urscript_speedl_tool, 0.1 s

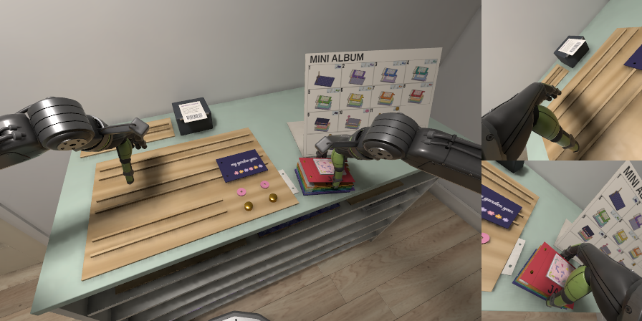R 239 425 383, 4 100 0, -7 0 100, 86, tips 14 -4 125, 24 96 126, 7 97 126, -10 43 56, -22 42 51. L -266 384 372, -1 100 2, 9 2 -100, 96, tips 15 12 123, 21 -106 124, 4 -106 126, -12 -107 122, -28 -104 102. Base. Head 6 46. Camera 1278, 0 72 70, 100 0 0

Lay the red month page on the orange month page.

speedl(in_tool([-0.002, 0.001, 0.004, 0.00, 0.00, 0.00]), a=5) # right
rq_move(66) # right
set_thumb([0.000, 0.000, 0.000]) # right
set_index([0.000, 0.000, 0.000]) # right
set_middle([0.000, 0.000, 0.000]) # right
set_ring([0.000, 0.000, 0.000]) # right
set_little([0.000, 0.000, 0.000]) # right
speedl(in_tool([0.000, 0.000, 0.000, 0.00, 0.00, 0.00]), a=5) # left
rq_move(0) # left
set_thumb([0.000, 0.000, 0.000]) # left
set_index([0.000, 0.000, 0.000]) # left
set_middle([0.000, 0.000, 0.000]) # left
set_ring([0.000, 0.000, 0.000]) # left
set_little([0.000, 0.000, 0.000]) # left
set_base([0.000, 0.000, 0.00])
set_head([0.00, 0.00])
